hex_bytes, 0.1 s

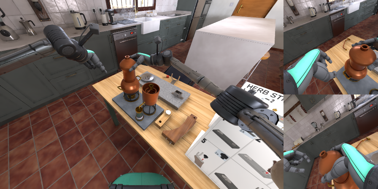R -78 270 506, -88 36 -32, -35 -3 94, 95, tips 13 -10 123, 20 102 126, 3 97 127, -12 97 122, -28 97 106. L -196 258 434, 37 91 19, 47 0 -88, 18, tips 15 -24 125, 15 -70 125, 7 -43 74, -10 -40 66, -22 -39 59. Base. Head 0 38. Camera 1291, 0 71 70, 100 0 0

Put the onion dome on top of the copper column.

8008008008008008002828007667E680D84D7E67F3859800800800800800800800800800800800800800CEF800800800800800800800800800800800800800800800800800800800800
